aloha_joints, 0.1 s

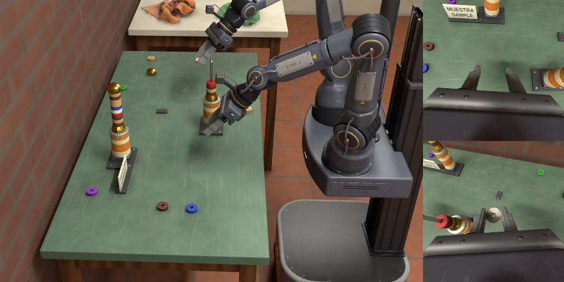R joints -4 13 17 102 -35 32 17, 541 -108 960, 65 24 -72, 35 -94 0, 31. L joints -33 6 -27 119 -44 21 33, 496 208 889, 66 -5 -75, -7 -100 0, 51. Torso joints 342. Base. Camera 429 1582 1760, 4 -83 -56, -100 -4 0
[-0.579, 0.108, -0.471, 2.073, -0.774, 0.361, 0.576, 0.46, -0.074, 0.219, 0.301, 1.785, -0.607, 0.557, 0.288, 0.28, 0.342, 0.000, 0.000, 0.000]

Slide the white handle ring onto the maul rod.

[-0.509, 0.142, -0.542, 2.054, -0.815, 0.311, 0.620, 0.46, -0.133, 0.199, 0.353, 1.709, -0.571, 0.666, 0.271, 0.00, 0.342, 0.000, 0.000, 0.000]
